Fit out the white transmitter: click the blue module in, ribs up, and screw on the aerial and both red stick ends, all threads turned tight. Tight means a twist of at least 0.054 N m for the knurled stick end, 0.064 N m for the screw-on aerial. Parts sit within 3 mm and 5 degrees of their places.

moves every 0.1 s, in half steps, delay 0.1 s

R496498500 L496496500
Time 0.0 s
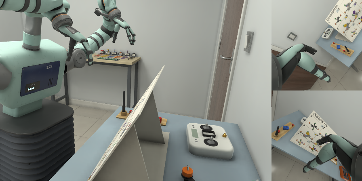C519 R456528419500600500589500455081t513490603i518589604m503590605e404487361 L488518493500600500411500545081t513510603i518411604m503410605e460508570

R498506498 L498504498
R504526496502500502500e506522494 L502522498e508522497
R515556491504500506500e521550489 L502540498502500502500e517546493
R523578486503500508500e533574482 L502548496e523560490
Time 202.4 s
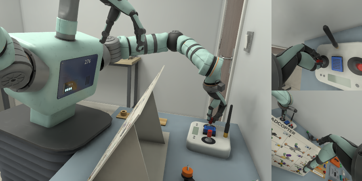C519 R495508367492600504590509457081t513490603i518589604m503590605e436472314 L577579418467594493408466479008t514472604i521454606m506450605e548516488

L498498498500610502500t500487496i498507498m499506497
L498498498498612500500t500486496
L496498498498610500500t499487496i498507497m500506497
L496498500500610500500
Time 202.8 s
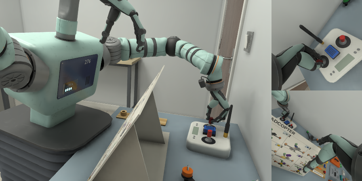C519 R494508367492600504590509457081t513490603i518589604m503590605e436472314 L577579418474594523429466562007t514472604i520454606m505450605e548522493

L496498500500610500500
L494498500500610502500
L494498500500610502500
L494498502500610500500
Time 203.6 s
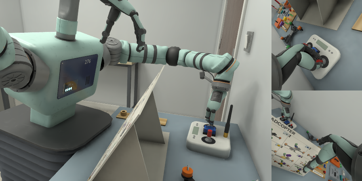C519 R495508367492600504590509457081t513490603i518589604m503590605e436472314 L576579418522594526562466571007t513472604i520454605m505450605e549532485

L494498506500610500500
L496498506502610500500
L498496506502610500500
L498496506502608498500t499487495
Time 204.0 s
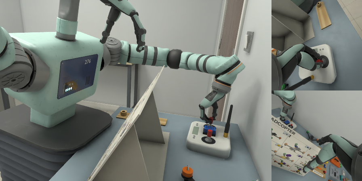C519 R495508367492600504590509457081t513490603i518589604m503590605e436472314 L576579419533594500594467501007t513472604i520454605m505450605e550534479

L498498506500610498500
L500496506500610500500e501498486
L502496504502610498500e501484492
L502496504500608498500e500480500
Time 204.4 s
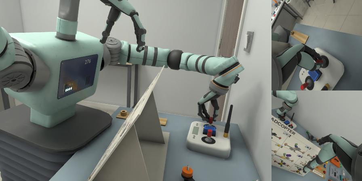C519 R495508367492600504590509457081t513490603i518589604m503590605e436472314 L577579419520594473556466425007t513472604i520454605m505450605e550533477

L502496504500608498500e500488506
L502496502500610498500
L502496500500610498500
L502496500500604500500
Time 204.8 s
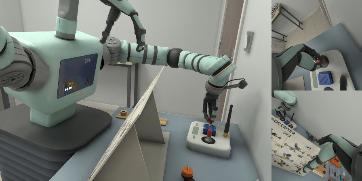C519 R495508367492600504590509457081t513490603i518589604m503590605e436472314 L577579419497594466491466406007t513472604i520454605m505450605e549535480

L502496500500586500500
L500496500498562498500t499491498i499504499m500504499
L498496500498530498500t500498500i500501500m500501500
L498496502500506498500t500501500i500499500m500499500
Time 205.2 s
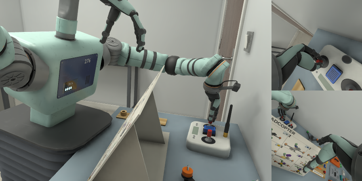C519 R495508367492600504590509457081t513490603i518589604m503590605e436472314 L577579419481594472449466421008t512473605i520454606m505450605e548542481

L498496502500492498500t500501500m500498500
L498496502498482500500t500502500i500498500m500497500
L496496502498464500500i500497500m500497500
L494496502500444500500t500505500i500492500m500496500
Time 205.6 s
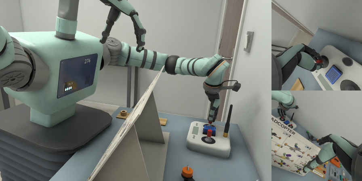C519 R495508367492600504590509457081t513490603i518589604m503590605e436472314 L577579419486594469462466414013t513475605i521451606m505447605e548539481

L494496502500418500500t500503499i500490499
L492496501500398500500i499493499
L492496499500392500500i500498500m500499500
L494496500500390500500
